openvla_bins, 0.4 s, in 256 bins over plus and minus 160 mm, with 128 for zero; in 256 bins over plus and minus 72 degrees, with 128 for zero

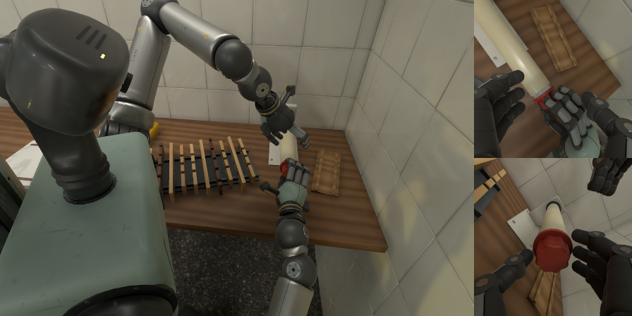R 161 44 779, 13 -60 79, 42 -69 -59, 50, tips 0 -35 145, 23 32 146, 0 33 146, -23 32 146. L 157 -53 726, 50 48 72, 66 33 -68, 72, tips 0 45 145, 23 -44 147, 0 -44 146, -23 -44 147. Base. Camera 630, 0 -79 -61

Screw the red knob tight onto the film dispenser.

128 128 128 116 183 56 98 128 128 128 128 128 128 128 128 128 128 128 128 128 128 128 128 128 128 146 128 128 128 128 128 128 128 128 128 128 128 128 128 128 128
